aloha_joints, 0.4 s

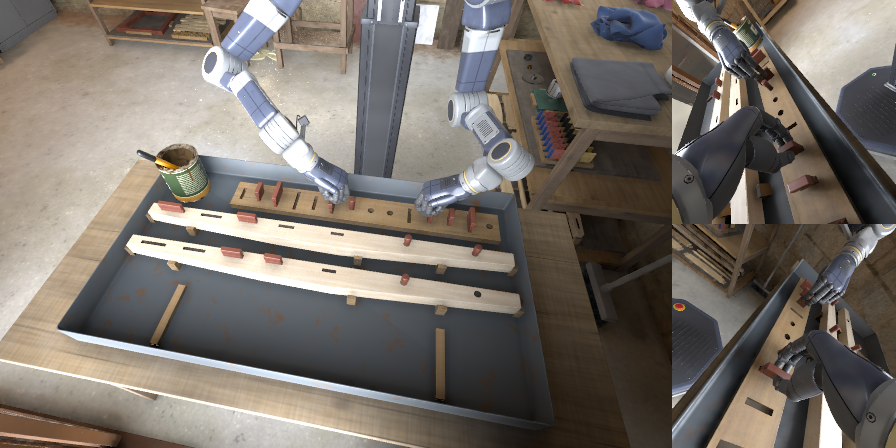R joints 58 45 -99 94 75 -63 -57, 380 -82 57, 0 0 -100, 0 100 0, 10, tips 15 32 124, 24 58 125, 7 57 126, -10 40 66, -21 39 60. L joints 36 12 -26 91 43 -106 -91, 381 178 57, 0 0 -100, 0 100 0, 9, tips 15 -36 125, 24 -60 126, 6 -59 125, -10 -40 66, -21 -39 60. Torso joints 579. Base. Camera 966 37 744, -58 -11 -80, -18 98 -1
[0.634, 0.205, -0.448, 1.596, 0.754, -1.844, -1.581, 0.09, 0.015, -0.036, 0.125, 0.024, -0.060, 0.126, 0.006, -0.059, 0.125, -0.010, -0.040, 0.066, -0.021, -0.039, 0.060, 1.017, 0.788, -1.732, 1.638, 1.311, -1.107, -1.000, 0.11, 0.015, 0.032, 0.124, 0.024, 0.058, 0.125, 0.007, 0.057, 0.126, -0.010, 0.040, 0.066, -0.021, 0.039, 0.060, 0.579, 0.000, 0.000, 0.000]

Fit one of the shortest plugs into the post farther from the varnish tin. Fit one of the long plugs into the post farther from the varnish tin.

[0.631, 0.214, -0.444, 1.623, 0.765, -1.870, -1.556, 0.00, 0.016, -0.050, 0.120, 0.023, -0.053, 0.123, 0.006, -0.052, 0.122, -0.010, -0.040, 0.060, -0.020, -0.040, 0.055, 1.018, 0.807, -1.714, 1.672, 1.318, -1.131, -0.972, 0.00, 0.016, 0.044, 0.121, 0.023, 0.053, 0.125, 0.005, 0.052, 0.123, -0.010, 0.040, 0.063, -0.020, 0.039, 0.057, 0.579, 0.000, 0.000, 0.000]
